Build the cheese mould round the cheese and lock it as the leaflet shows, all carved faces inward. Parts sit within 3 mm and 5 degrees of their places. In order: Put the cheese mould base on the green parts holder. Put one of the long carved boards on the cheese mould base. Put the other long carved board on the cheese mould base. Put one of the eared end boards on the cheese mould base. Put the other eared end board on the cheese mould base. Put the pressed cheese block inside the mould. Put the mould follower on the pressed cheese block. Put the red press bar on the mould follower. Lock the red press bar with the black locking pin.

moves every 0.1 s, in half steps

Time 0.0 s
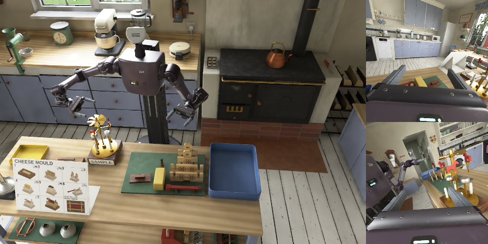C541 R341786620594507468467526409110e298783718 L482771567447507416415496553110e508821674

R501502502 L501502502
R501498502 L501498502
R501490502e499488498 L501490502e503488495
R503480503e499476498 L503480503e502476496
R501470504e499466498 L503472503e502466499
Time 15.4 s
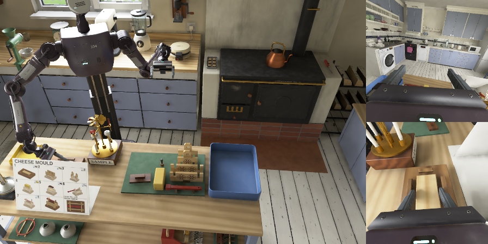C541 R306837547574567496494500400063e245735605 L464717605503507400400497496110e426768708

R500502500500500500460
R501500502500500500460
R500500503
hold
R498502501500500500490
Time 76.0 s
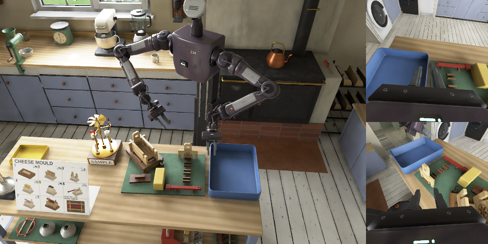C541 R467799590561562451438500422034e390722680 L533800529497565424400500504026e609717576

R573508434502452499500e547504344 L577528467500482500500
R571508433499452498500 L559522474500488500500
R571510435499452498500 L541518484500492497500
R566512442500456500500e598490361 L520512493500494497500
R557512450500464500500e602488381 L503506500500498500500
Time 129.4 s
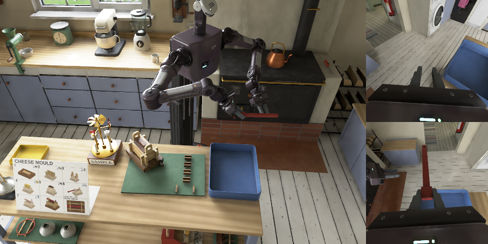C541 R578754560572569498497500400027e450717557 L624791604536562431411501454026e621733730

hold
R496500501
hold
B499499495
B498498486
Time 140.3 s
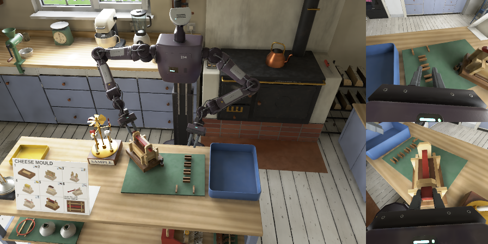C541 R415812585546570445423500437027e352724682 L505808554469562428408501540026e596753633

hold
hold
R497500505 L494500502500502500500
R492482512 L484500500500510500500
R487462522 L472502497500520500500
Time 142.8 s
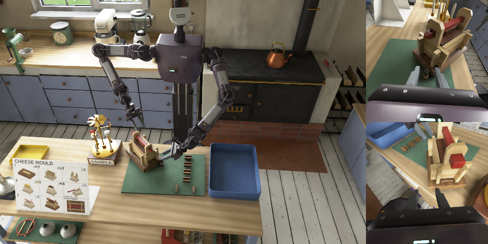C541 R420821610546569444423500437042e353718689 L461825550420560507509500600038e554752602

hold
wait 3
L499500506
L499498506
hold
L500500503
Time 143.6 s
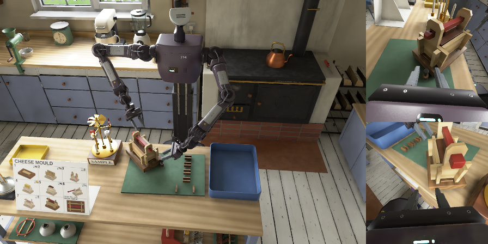C541 R420821610546569444423500437042e353718689 L461825550420560507509500600038e555752602

hold
L497502503
L490516503
L481532503
L480536501
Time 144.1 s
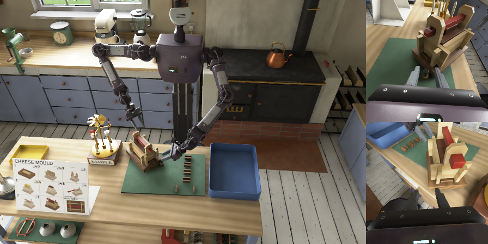C541 R420821610546569444423500437042e353718689 L460828550420560507509500600038e552753602

L483530501
L490518503
hold
L500502503
hold
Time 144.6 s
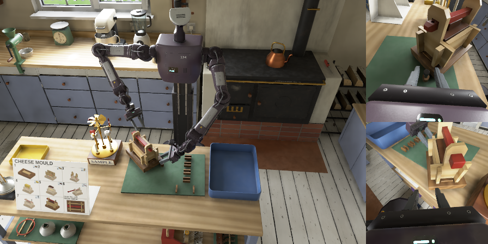C541 R420821610546569444423500437042e353718689 L457832550420560507509500600038e548755603

L498502501500500500462
hold
hold
hold
hold
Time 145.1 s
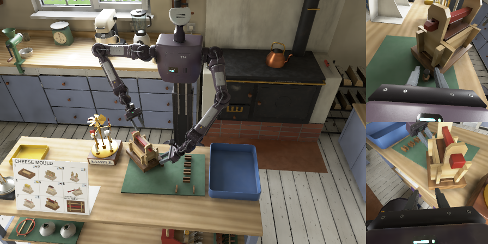C541 R420821610546569444423500437042e353718689 L457832550420560507509500600029e548755603

hold
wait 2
L497500503
hold
hold
L498480501
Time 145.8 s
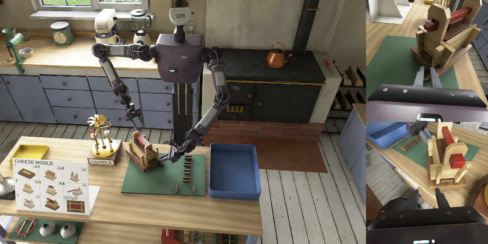C541 R420821610546569444423500437042e353718689 L457832550420560507509500600014e548755603

L498454501
L497430503500498500500
L498416504502496499500
L495404504503490500500
L493402504504486502500
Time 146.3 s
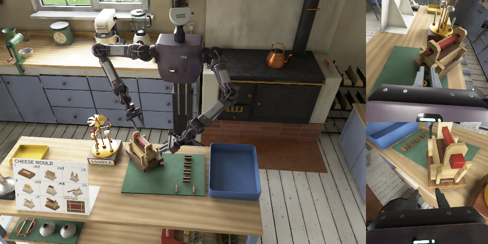C541 R420821610546569444423500437042e353718689 L457810550420560503503499600014e558749602

L491398502505482503500
L491400505505482503500
L485412510504482505500
L477432514504482505500
L480482514503488503500
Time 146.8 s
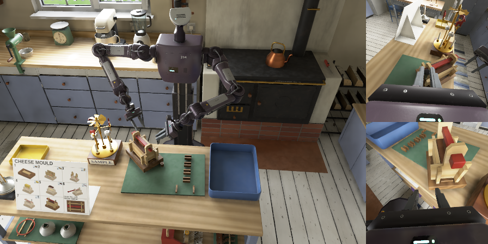C541 R420821610546569444423500437042e353718689 L454787552418557492486494599014e567745603

L485526510
L491536505500498500500
L497526503
L500512503500500500500
hold
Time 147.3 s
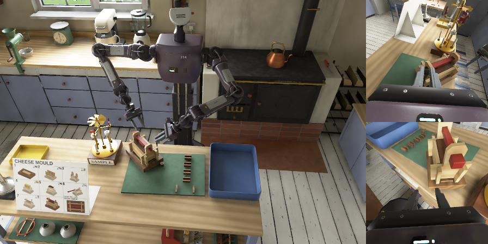C541 R420821610546569444423500437042e353719689 L453793553418557491485494599014e566748604

hold
hold
hold
hold
L496502501
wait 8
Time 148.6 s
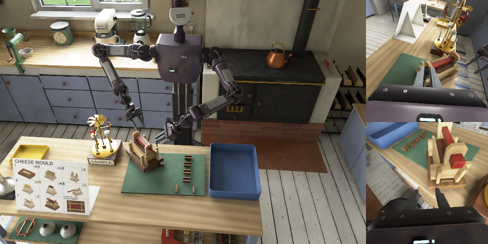C541 R420821610546569444423500437042e353718689 L452793553418557491485494599014e566748604

L482504500
L463506497
L455506496
L456506495500498500500
L466504497
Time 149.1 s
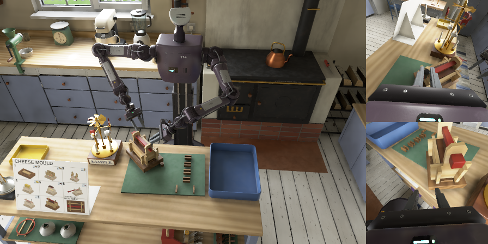C541 R420821610546569444423500437042e353718689 L444794552418557491485494599014e558748602

L479502500
L490500501
L494502499
hold
hold
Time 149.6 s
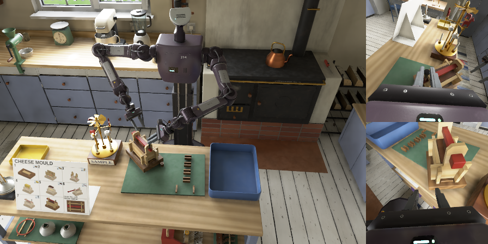C541 R420821610546569444423500437042e353718689 L441794551418557490484494598014e556748601

hold
L497504503
L498508504499500498500
L498510504
L497510503
L497512503497500500500
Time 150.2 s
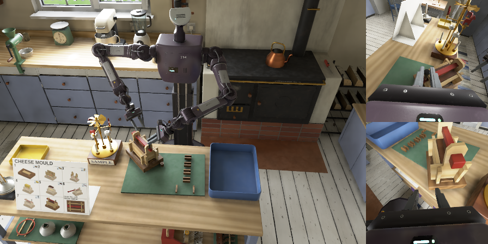C541 R420821610546569444423500437042e353718689 L441796551419557490484494599014e556749601

L497514503
L497512503497500497500
L495510504497500497500
L494510505496500498500
L494512505496500498500
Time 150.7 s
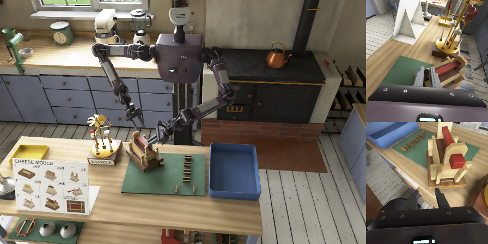C541 R420821610546569444423500437042e353719689 L441799552420558488484498599014e555750602

L494512505497500497500
L495512504496500495500
L497510503
hold
hold
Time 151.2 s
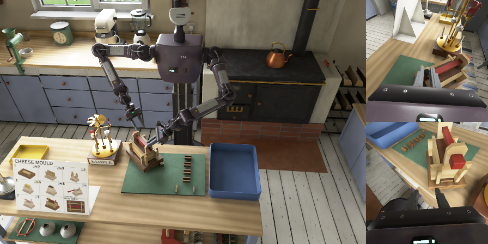C541 R420821610546569444423500437042e353719689 L440801552421560487484500599014e555750602

L497502503
hold
L497502503500500500515
hold
hold
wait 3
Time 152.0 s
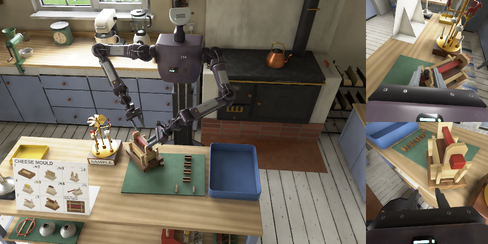C541 R420821610546569444423500437042e353719689 L440801553421560487484500599029e555750602

L504492502
L513476503
L526460512
L539452528
L550452539
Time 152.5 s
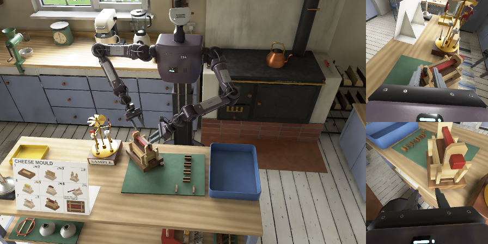C541 R420821610546569444423500437042e353719689 L446793555421560487484500599029e562748603

L557456546
L553462547
L542470541
L530478530
L518486521
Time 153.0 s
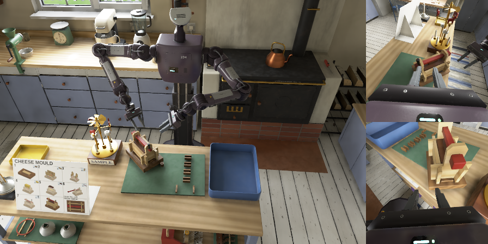C541 R420821610546569444423500437042e353718689 L460783566421560487484500599029e578744609

L509492514
L502496506
hold
L497498503
hold
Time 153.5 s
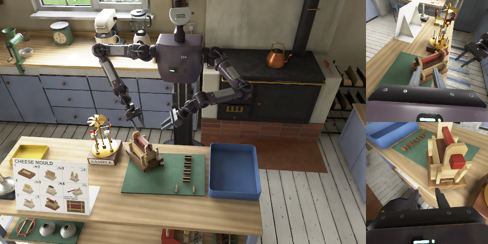C541 R420821610546569444423500437042e353719689 L462781567421560487484500599029e579743609

hold
hold
hold
L497502500
hold
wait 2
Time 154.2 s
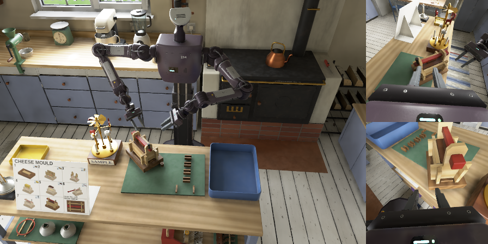C541 R420821610546569444423500437042e353719689 L462781567421560487484500599029e579743609

hold
hold
hold
hold
hold
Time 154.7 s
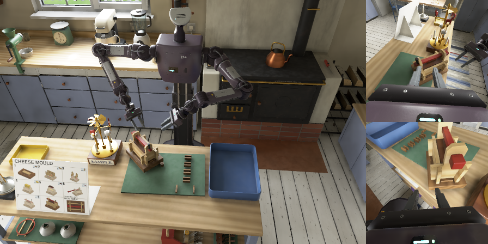C541 R420821610546569444423500437042e353719689 L462781567421560487484500599029e579743609

done
